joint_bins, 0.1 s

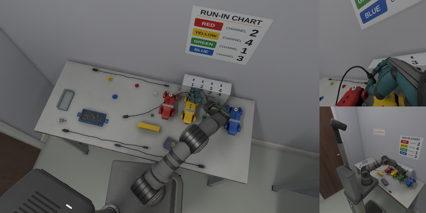R joints 42 57 0 81 -97 -73 117, 542 -154 157, 14 90 -41, 99 -14 4, 1, tips 14 28 90, 16 46 92, 6 38 52. Torso joints 591. Base. Camera 13 -56 1245, 38 4 -92, 10 -100 0

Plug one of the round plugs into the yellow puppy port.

128 132 127 123 128 127 129 0 128 128 128 128 128 128 128 128 128 128 128 128 128
